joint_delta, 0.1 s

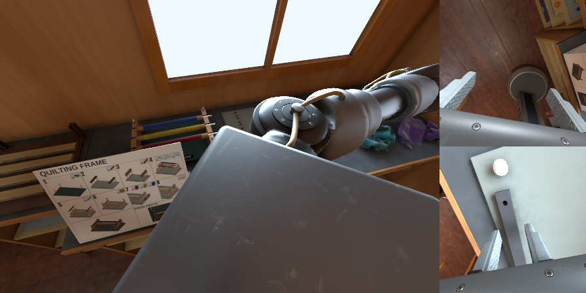R joints 92 131 -143 134 -49 -34 -137, 25 -484 43, 0 0 -100, 61 -80 0, 37. L joints 135 33 -130 93 -76 36 141, 539 332 417, 0 0 -100, 0 -100 0, 110. Torso joints 858. Base. Head -64 53. Camera 83 -67 695, 26 -55 -80, -90 -44 0

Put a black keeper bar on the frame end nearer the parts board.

R499515500485508510472500 B500500500
